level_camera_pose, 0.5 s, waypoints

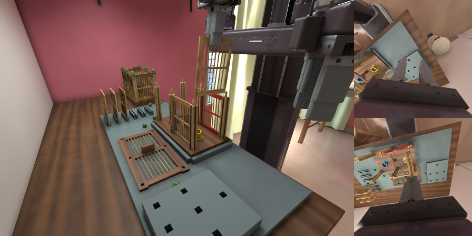R 93 2 455, -7 100 -4, 50 0 -87, 3. L 198 92 224, 0 100 0, -25 0 -97, 34. Base. Camera 1137, -1 43 90, 100 3 0
R523501364493600496550500413003 L549523306500600500475500403034 B500500500

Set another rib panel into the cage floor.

R523505364493600496550500413000
